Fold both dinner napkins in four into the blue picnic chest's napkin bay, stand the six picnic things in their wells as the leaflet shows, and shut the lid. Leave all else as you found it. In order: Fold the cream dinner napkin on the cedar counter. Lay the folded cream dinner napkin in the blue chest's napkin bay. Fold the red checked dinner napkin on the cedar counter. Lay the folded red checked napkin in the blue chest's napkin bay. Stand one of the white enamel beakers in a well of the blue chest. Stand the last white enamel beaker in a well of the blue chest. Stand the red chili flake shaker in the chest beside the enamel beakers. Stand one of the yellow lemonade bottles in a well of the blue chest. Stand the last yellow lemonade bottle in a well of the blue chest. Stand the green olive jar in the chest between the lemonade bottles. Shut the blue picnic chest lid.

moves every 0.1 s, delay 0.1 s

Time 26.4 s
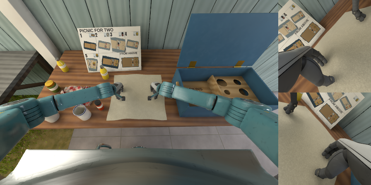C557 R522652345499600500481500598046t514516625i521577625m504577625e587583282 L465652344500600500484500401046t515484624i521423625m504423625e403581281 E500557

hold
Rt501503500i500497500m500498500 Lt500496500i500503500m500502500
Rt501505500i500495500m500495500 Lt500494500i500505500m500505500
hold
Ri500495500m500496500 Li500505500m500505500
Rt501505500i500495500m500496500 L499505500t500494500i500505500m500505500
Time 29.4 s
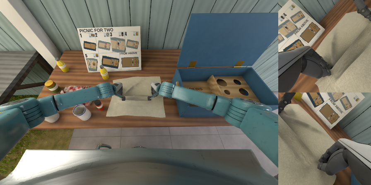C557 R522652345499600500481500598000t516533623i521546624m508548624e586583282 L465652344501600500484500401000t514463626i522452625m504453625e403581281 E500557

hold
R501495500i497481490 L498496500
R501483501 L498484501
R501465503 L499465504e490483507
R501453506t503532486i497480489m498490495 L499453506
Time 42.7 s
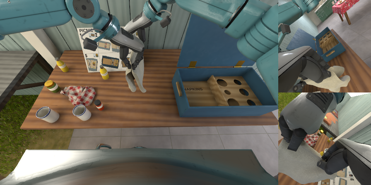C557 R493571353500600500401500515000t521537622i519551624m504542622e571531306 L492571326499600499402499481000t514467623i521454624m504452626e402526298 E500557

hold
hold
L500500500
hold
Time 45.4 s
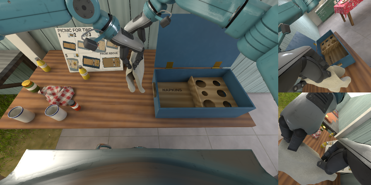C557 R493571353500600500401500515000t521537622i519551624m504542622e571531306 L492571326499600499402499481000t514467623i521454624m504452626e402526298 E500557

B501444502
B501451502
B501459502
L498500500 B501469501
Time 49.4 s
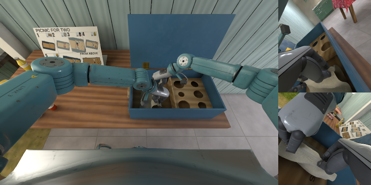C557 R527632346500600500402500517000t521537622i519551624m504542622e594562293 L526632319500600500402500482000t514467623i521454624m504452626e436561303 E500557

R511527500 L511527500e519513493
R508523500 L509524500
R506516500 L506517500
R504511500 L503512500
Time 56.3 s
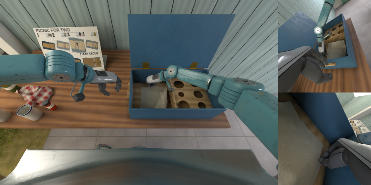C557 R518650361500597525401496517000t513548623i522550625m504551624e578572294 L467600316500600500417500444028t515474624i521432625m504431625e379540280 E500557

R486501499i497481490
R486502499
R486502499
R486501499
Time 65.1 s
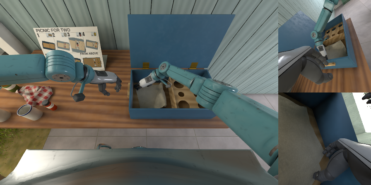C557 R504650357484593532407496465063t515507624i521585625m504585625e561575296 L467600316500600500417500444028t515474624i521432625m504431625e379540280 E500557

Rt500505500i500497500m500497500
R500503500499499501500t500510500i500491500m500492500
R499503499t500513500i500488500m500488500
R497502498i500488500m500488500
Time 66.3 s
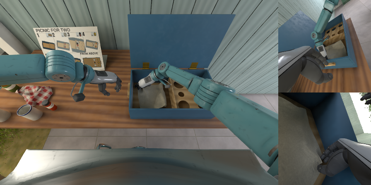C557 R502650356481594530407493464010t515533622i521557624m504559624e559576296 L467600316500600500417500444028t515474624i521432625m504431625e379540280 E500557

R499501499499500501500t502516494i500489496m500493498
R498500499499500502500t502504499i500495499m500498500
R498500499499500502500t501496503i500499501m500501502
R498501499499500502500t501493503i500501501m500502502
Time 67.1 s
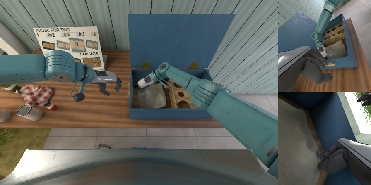C557 R501650355477593527407488465000t514537623i520551624m504553624e557576295 L467600316500600500417500444028t515474624i521432625m504431625e379540280 E500557

R501491499
R502481498e527494503
R504472495i500508500m500508500
R506462491t500499500
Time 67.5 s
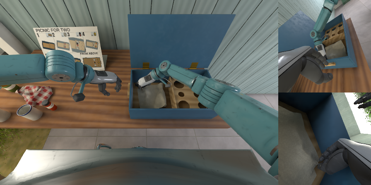C557 R501644354478594527407488465006t515533624i521554625m504553625e563575296 L467600316500600500417500444028t515474624i521432625m504431625e379540279 E500557

R505471492
hold
hold
R502501498498503499500
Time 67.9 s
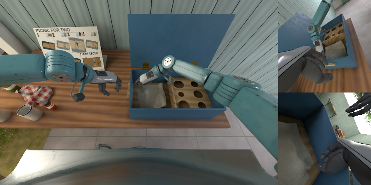C557 R503635352478594527407488465014t515532624i521561625m504561625e575571296 L467600316500600500417500444028t515474624i521432625m504431625e379540280 E500557

R506502495496506497500
R511505491493511495500
R513507489490515494500
R516508487488518493500
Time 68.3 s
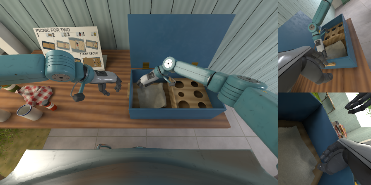C557 R506637349486596522403491477014t515532624i521561625m504561625e578570296 L467600316500600500417500444028t515474624i521432625m504431625e379540279 E500557

R516508487488518492500
R513509489490514494500
R509511493493510496500
R505513496496505498500
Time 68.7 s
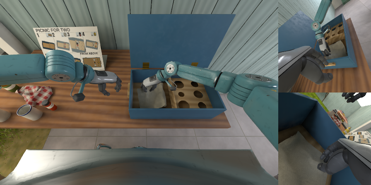C557 R513641344498600509400498500014t515532624i521561625m504561625e584568295 L467600316500600500417500444028t515474624i521432625m504431625e379540280 E500557

R502514498
R500514500
R499513500
R499510500
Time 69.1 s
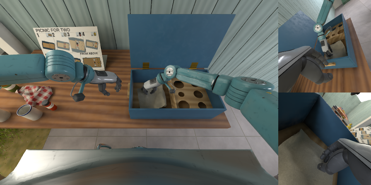C557 R514646343500600507400500503014t515532624i521561625m504561625e582570294 L467600316500600500417500444028t515474624i521432625m504431625e379540279 E500557

R500507500e497500501
hold
hold
hold
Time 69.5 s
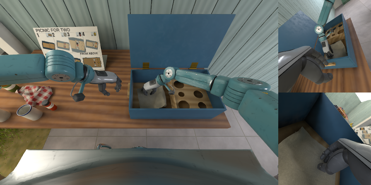C557 R514649343500600507400500503014t515532624i521561625m504561625e581571294 L467600316500600500417500444028t515474624i521432625m504431625e379540279 E500557

hold
R502501500
R504502500
R508502500
R511502500
R513503500
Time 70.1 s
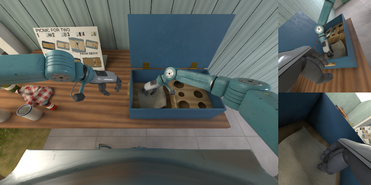C557 R515649343500600507400500503014t515532624i521561625m504561625e582571294 L467600316500600500417500444028t515474624i521432625m504431625e379540279 E500557

R513503500
R514502500
R515502500
R514502500
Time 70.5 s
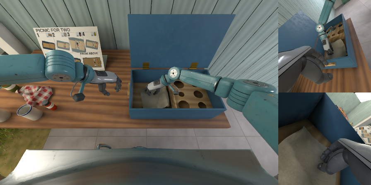C557 R520649343500600507400499503014t515533624i521561625m504561625e585572292 L467600316500600500417500444028t515474624i521432625m504431625e379540280 E500557

R513502500
R511502500
R507502499i500500501
R504502499t499499501
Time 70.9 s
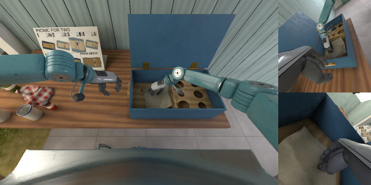C557 R525649343500600507400499503014t515533624i521561625m504561625e588571291 L467600316500600500417500444028t515474624i521432625m504431625e379540280 E500557

hold
Ri500499500
hold
R500500500500500500500t500500499i500498499
R501496500
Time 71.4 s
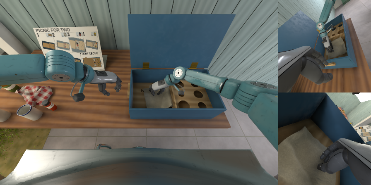C557 R526649343499600507400499503015t515532625i521562626m504561625e589571291 L467600316500600500417500444028t515474624i521432625m504431625e379540280 E500557

R501492500500500499500
R500482500i500501500
R500472499
R500461496
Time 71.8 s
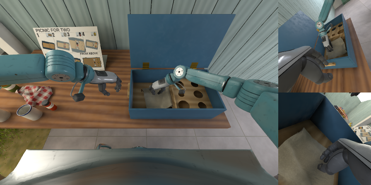C557 R526645343500600507400500503014t515532624i521560625m504561625e590569291 L467600316500600500417500444028t515474624i521432625m504431625e379540279 E500557

R500455492
R500451490e520472500
R500450488
R500451487
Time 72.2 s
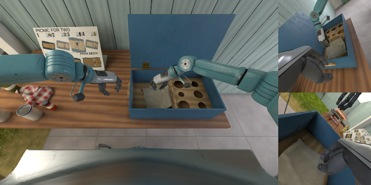C557 R526627340500600508400500503014t515532624i521561625m504561625e598560291 L467600316500600500417500444028t515474624i521432625m504431625e379540279 E500557

R501455485499502500500
R502464482498509501500
R503474478497517501500
R504483474497522500500
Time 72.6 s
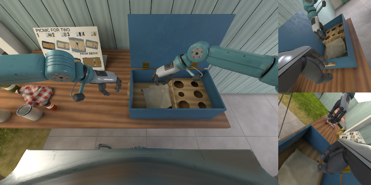C557 R527608334500600507400500509014t515532624i521561625m504561625e606550288 L467600316500600500417500444028t515474624i521432625m504431625e379540279 E500557

R505488472497524501500
R505491471496524501500e518491483
R505491473496523501500
R503492479497518501500
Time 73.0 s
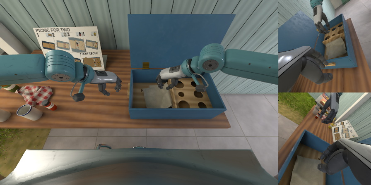C557 R529602322501600502409500541014t515532624i521561625m504561625e615546281 L467600316500600500417500444028t515474624i521432625m504431625e379540279 E500557

R502495486498513501500
R501498493
R500500498
hold
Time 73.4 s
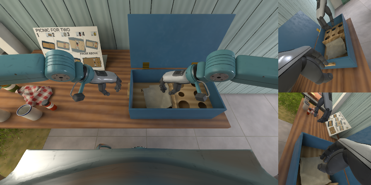C557 R530600315500600500418501558014t515532624i521561625m504561625e618545277 L467600316500600500417500444028t515474624i521432625m504431625e379540279 E500557

hold
hold
B500503500
B500509500
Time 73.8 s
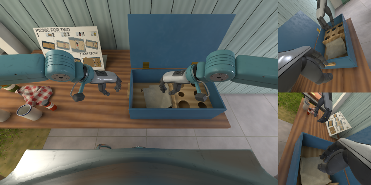C557 R530600315500600499418501558014t515532624i521561625m504561625e617545277 L467600316500600500417500444028t515474624i521432625m504431625e379540279 E500557

B500517500
B500524500
B500530500
B500535500
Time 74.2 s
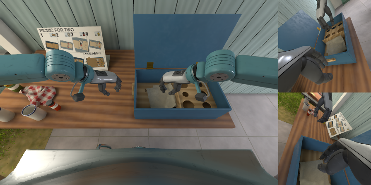C557 R530600315500600499418501558014t515532624i521561625m504561625e619545277 L467600316500600500417500444028t515474624i521432625m504431625e380540279 E500557

B500541500
B500547499
B500552499
B500556500
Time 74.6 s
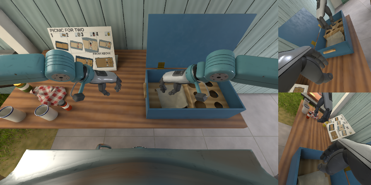C557 R530600315500600499418501558014t515532624i521561625m504561625e620545277 L467600316500600500417500444028t515474624i521432625m504431625e381540279 E500557

B500560500
B500564500
B500567499
B500569499
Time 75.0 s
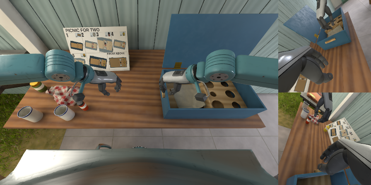C557 R530600315500600499418501558014t515532624i521561625m504561625e621545277 L467600316500600500417500444028t515474624i521432625m504431625e382540279 E500557

B500570500
B500571500
B500572499
B500572499
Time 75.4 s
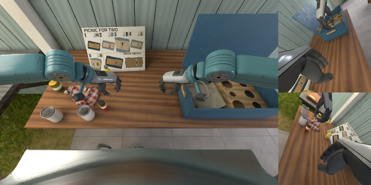C557 R530600315500600499418501558014t515532624i521561625m504561625e621545277 L467600316500600500417500444028t515474624i521432625m504431625e382540279 E500557

B500571500
B501570500
B501568500
B500565499
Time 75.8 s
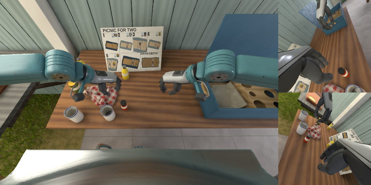C557 R530600315500600499418501558014t515532624i521561625m504561625e621545277 L467600316500600500417500444028t515474624i521432625m504431625e382540279 E500557

B500561499
B500557500
B500553500
B500549500
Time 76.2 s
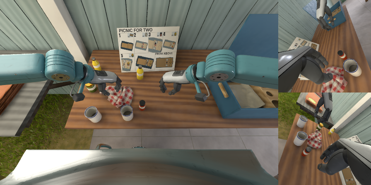C557 R530600315500600499418501558014t515532624i521561625m504561625e620545277 L467600316500600500417500444028t515474624i521432625m504431625e382540280 E500557

B500543500
B500537500
B500532499
B500526499
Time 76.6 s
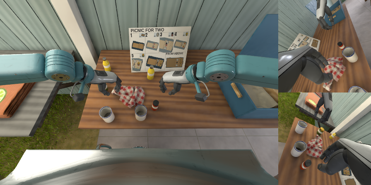C557 R530600315501600499418501558014t515532624i521561625m504561625e619545277 L467600316500600500417500444028t515474624i521432625m504431625e381540279 E500557

B500519500
B500512500
hold
hold
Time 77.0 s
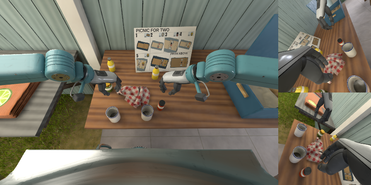C557 R530600315501600499418501558014t515532624i521561625m504561625e618545277 L467600316500600500417500444028t515474624i521432625m504431625e379540279 E500557

hold
hold
hold
hold
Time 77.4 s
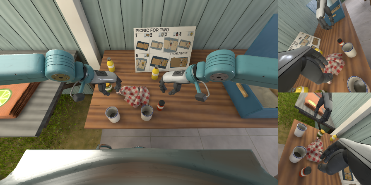C557 R530600315500600499418501558014t515532624i521561625m504561625e617545277 L467600316500600500417500444028t515474624i521432625m504431625e379540279 E500557

hold
R502499501499503502500t500498500i500502500m500502500 L501503501500504500500t500502500i500498500m500498500
R505498503498506505500t500494500i500506500m500506500 L503506503500508500500t500506500i500494500m500494500
R508497505496510508500 L505510506500514500500t500506500
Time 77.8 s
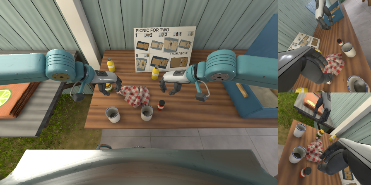C557 R530600316498600498420500560016t515531624i521562625m504562625e618545277 L467601316500600500415500447030t515475624i521431625m504430625e379540280 E500557

R511496507494514511500 L507514508500520500500
R513496507493516513500 L508516510500523500500m500499500
R514496508493516514500 L508517510500524500500
R514496507493516514500 L508517509501525500500
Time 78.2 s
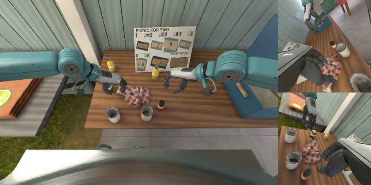C557 R534598318481598492434493575026t515527624i521567625m504567625e622545270 L470607319500600499404500473040t515480624i521426625m504425625e383541284 E500557

R513496507493517513500 L508517509501525500500
R513496507493517513500 L508517509500524500500
R513496507493517513500 L508516510500524500500
R513496507493517513500 L508516510501525500500
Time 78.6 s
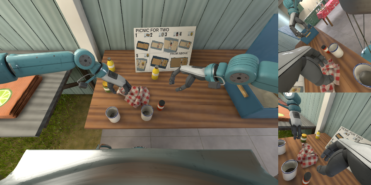C557 R539596321460591489456491589026t515526624i521567625m504567625e626545262 L474614323500600499400500508040t515480624i521426625m504425625e391547290 E500557

R513496507494516513500 L509517509501525500500
R514497507494516514500 L509517509501524500500e531511515
R513497506493517514500 L508517509500524500500e534509515
R512497506493517513500 L508518509500524500500
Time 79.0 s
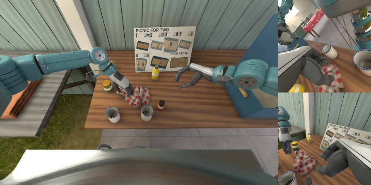C557 R544594324440580493481494598026t515526624i521567625m504567625e629544255 L477621327500600500410500543040t515480624i521426625m504425625e403553297 E500557

R511497505494515512500 L507521508501522500500
R507498503496509508500 L504525506501514500500
R503499501 L502526503
L500518501
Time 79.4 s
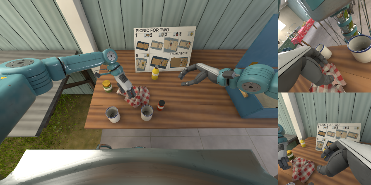C557 R547593326429570499498500600026t515526624i521567625m504567625e630544251 L480631330501600499424501564040t515480624i521426625m504426625e417559301 E500557

hold
hold
L500500500
L500503500
L502515501
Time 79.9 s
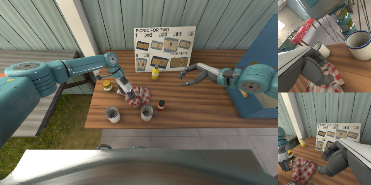C557 R547593326429570499498500600026t515526624i521567625m504567625e630544251 L480634330500600500423500564040t515480624i521426625m504426625e419561300 E500557

L503528501501501501500
L503537501
L501537501500500500500
L500527500
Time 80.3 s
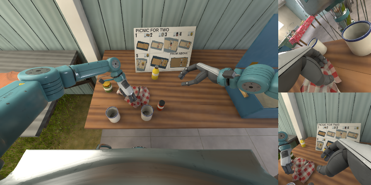C557 R547593326429571499498500600026t515526624i521567625m504567625e630544251 L481644330499600500424499565040t515480624i521426625m504426625e424567299 E500557

L500517500e510505499
L500509500e506501500
L500506501
hold
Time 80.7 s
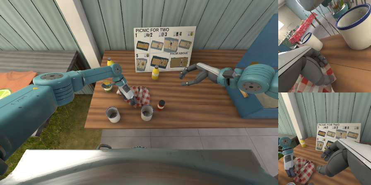C557 R547592326429571499498500600026t515526624i521567625m504567625e630544251 L481652331500600500424500565040t515480624i521426625m504426625e430570298 E500557

hold
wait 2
Lt499498500i500502500m500502500
Lt499495500i500504500m500504500
hold
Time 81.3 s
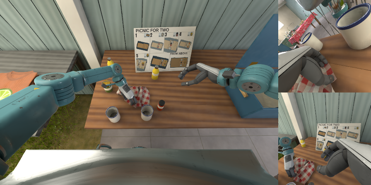C557 R547593326429571499498500600026t515526624i521567625m504567625e630544251 L481652331500600500424500565039t516480624i522426625m504426625e431571299 E500557

Li500504500m500504500
Lt499496500i500504500m500504500
Lt500496500i500504500m500504500
Lm500504500
Lt500495500i500504500m500504500
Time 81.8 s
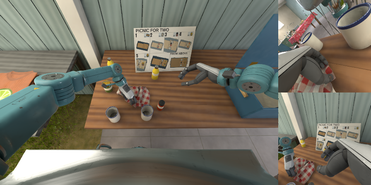C557 R547593326429571499498500600026t515526624i521567625m504567625e630544251 L481652331500600500424500565031t515477624i522430625m504432625e431570298 E500557

Lm500504500
Lt500495500i500504500m500504500
Lt500495500i500504500m500504500
Lt500494499m500504500
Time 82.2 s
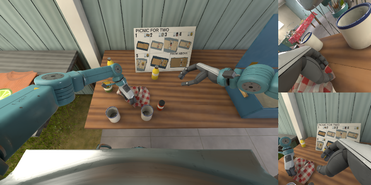C557 R547593326429571499498500600026t515526624i521567625m504567625e630544251 L481652331500600500424500565025t515475625i522433625m504437625e430570299 E500557

Li500504500m500504500
Lt500494499i500504500m500504500
Lm500504500
Lt500497500i500504500m500504500
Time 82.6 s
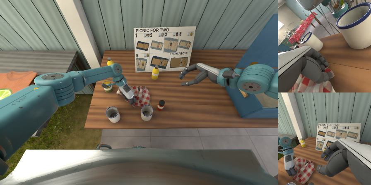C557 R547593326429571499498500600026t515526624i521567625m504567625e630544251 L481652331500600500424500565016t515470624i522438625m504441625e431570298 E500557

Lt500497500m500504500
Lt500497500i500503500m500504500
Lt500496500i500503500m500504500
Lt500496500i500503500m500504500
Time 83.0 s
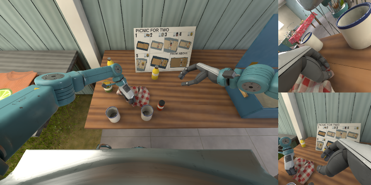C557 R547593326429571499498500600026t515526624i521567625m504567625e630544251 L481652331500600500424500565009t515468624i522442625m504446625e431571298 E500557

Lt500495500i500503500m500504500
Lt500495500i500503500m500504500
Lt500495500i500503501m500504500
Lt500494500i500503501
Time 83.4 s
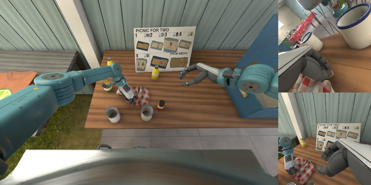C557 R547593326429571499498500600026t515526624i521567625m504567625e630544251 L481652331500600501424499565003t515466625i521445625m504450625e430570299 E500557

Lt500493500i500504500
Lt500497499i500506499
Lt500490497i499506498m500503498
Lt502477491i498514494m500508496
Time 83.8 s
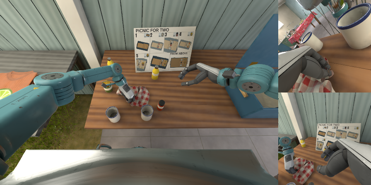C557 R547593326429571499498500600026t515526624i521567625m504567625e630544251 L481652331500600501424499564000t515465626i522448626m504451626e430570299 E500557

Lt504466485i497519490m501511494
Lt504463483i497521489m501513493
hold
Lm502511494
